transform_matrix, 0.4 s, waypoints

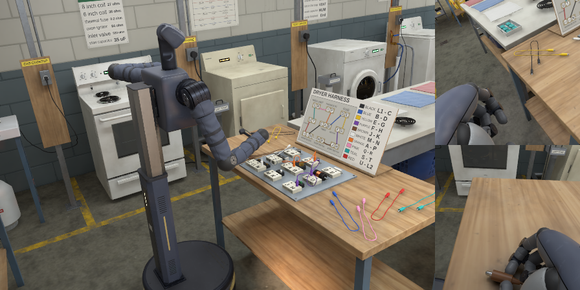R 371 -37 -8, -48 19 -86, 37 93 0, 1, tips 18 34 106, 19 56 108, 7 44 66, -10 41 59, -22 41 53. L 320 432 271, -6 -33 -94, -99 17 0, 13, tips 17 -27 106, 18 -67 108, 6 -44 74, -10 -40 66, -21 -39 60. Base. Camera -594 -1679 865, 42 82 -38, 87 -49 -8
right matrix: -0.794 0.374 -0.479 0.371 0.321 0.928 0.192 -0.037 0.516 -0.001 -0.857 -0.008; gripper: 0.001; thumb: 0.018 0.034 0.106; index: 0.019 0.056 0.108; middle: 0.007 0.044 0.066; ring: -0.010 0.041 0.059; little: -0.022 0.041 0.053
left matrix: -0.158 -0.986 -0.058 0.320 -0.928 0.169 -0.333 0.432 0.338 0.001 -0.941 0.271; gripper: 0.013; thumb: 0.017 -0.027 0.106; index: 0.018 -0.067 0.108; middle: 0.006 -0.044 0.074; ring: -0.010 -0.040 0.066; little: -0.021 -0.039 0.060
base: 0.000 0.000 0.000

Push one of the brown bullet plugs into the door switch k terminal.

right matrix: -0.889 0.365 -0.274 0.374 0.347 0.931 0.114 -0.078 0.297 0.006 -0.955 0.053; gripper: 0.000; thumb: 0.019 0.045 0.101; index: 0.021 0.045 0.101; middle: 0.007 0.045 0.063; ring: -0.010 0.042 0.057; little: -0.021 0.042 0.052
left ring: -0.010 -0.040 0.065; little: -0.021 -0.039 0.059
